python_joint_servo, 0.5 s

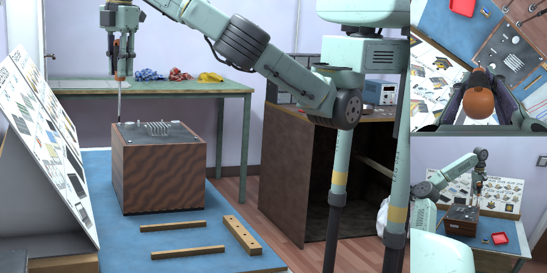R joints -28 115 71 69 72 115 91, 762 -101 311, 1 0 -100, -64 77 0, 29. Torso joints 612. Base. Camera 868 1120 441, -25 -94 -24, -97 25 4
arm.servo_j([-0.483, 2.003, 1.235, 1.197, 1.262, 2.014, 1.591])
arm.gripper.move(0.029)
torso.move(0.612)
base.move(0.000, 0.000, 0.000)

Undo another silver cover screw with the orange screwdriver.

arm.servo_j([-0.494, 2.014, 1.262, 1.208, 1.235, 1.990, 1.611])
arm.gripper.move(0.000)
torso.move(0.611)
